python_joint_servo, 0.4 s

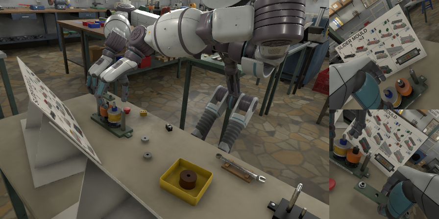R joints -6 100 32 134 58 -58 62, 601 -351 62, 0 0 -100, 100 0 0, 24, tips 22 35 153, 29 80 155, 6 80 155. L joints 145 20 -108 112 67 -69 91, 688 -123 127, 0 -1 -100, -99 16 0, 64, tips 21 -16 153, 29 -100 155, 6 -101 155. Torso joints 349. Base. Camera 1152 532 514, -67 -57 -47, -67 74 7
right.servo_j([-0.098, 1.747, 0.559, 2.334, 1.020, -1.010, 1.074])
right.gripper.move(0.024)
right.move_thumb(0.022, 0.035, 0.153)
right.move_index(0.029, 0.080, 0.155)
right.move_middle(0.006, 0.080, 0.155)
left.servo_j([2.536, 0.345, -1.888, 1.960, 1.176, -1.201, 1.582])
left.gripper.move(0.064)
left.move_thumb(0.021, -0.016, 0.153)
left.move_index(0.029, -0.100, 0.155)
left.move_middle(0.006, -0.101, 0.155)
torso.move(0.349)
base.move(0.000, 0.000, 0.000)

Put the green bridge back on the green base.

right.servo_j([-0.070, 1.762, 0.579, 2.344, 1.063, -1.039, 1.074])
right.gripper.move(0.009)
right.move_thumb(0.023, 0.059, 0.146)
right.move_index(0.029, 0.065, 0.150)
right.move_middle(0.006, 0.071, 0.151)
left.servo_j([2.589, 0.507, -1.864, 2.053, 1.238, -1.136, 1.381])
left.move_thumb(0.022, -0.016, 0.153)
